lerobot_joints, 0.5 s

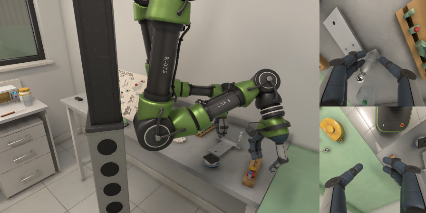R joints 0 -16 129 -42 -105 -108, 351 -290 223, 0 0 -100, -8 100 0, 45, tips 0 -31 145, 12 30 147, -12 30 147. L joints -12 2 83 -25 -89 -82, 464 154 45, -3 -25 -97, 9 96 -25, 29, tips 0 23 146, 12 -23 147, -12 -23 147. Torso joints 826. Base. Camera -89 -716 639, 22 88 -41, 97 -24 0
{"right_j1.pos": -0.4, "right_j2.pos": -16.0, "right_j3.pos": 129.0, "right_j4.pos": -41.6, "right_j5.pos": -104.7, "right_j6.pos": -108.4, "right_grip.pos": 35, "right_thumb_x.pos": 0.0, "right_thumb_y.pos": -31.4, "right_thumb_z.pos": 145.4, "right_index_x.pos": 11.5, "right_index_y.pos": 30.5, "right_index_z.pos": 146.7, "right_middle_x.pos": -11.5, "right_middle_y.pos": 30.1, "right_middle_z.pos": 146.7, "left_j1.pos": -11.7, "left_j2.pos": 2.3, "left_j3.pos": 83.1, "left_j4.pos": -25.3, "left_j5.pos": -88.7, "left_j6.pos": -82.3, "left_grip.pos": 23, "left_thumb_x.pos": 0.0, "left_thumb_y.pos": 23.3, "left_thumb_z.pos": 145.6, "left_index_x.pos": 11.5, "left_index_y.pos": -23.2, "left_index_z.pos": 146.9, "left_middle_x.pos": -11.5, "left_middle_y.pos": -22.9, "left_middle_z.pos": 146.5, "t1.pos": 826.0, "forward.pos": 0.0, "left.pos": 0.0, "turn_left.pos": 0.0}

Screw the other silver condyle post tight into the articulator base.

{"right_j1.pos": -0.4, "right_j2.pos": -16.0, "right_j3.pos": 129.0, "right_j4.pos": -41.6, "right_j5.pos": -104.6, "right_j6.pos": -108.4, "right_grip.pos": 35, "right_thumb_x.pos": 0.0, "right_thumb_y.pos": -31.0, "right_thumb_z.pos": 145.3, "right_index_x.pos": 11.5, "right_index_y.pos": 30.6, "right_index_z.pos": 146.6, "right_middle_x.pos": -11.5, "right_middle_y.pos": 30.2, "right_middle_z.pos": 146.6, "left_j1.pos": -11.4, "left_j2.pos": 2.3, "left_j3.pos": 83.6, "left_j4.pos": -24.7, "left_j5.pos": -88.7, "left_j6.pos": -82.7, "left_grip.pos": 7, "left_thumb_x.pos": 0.0, "left_thumb_y.pos": 12.4, "left_thumb_z.pos": 145.6, "left_index_x.pos": 11.5, "left_index_y.pos": -11.4, "left_index_z.pos": 146.9, "left_middle_x.pos": -11.5, "left_middle_y.pos": -12.7, "left_middle_z.pos": 146.5, "t1.pos": 826.0, "forward.pos": 0.0, "left.pos": 0.0, "turn_left.pos": 0.0}
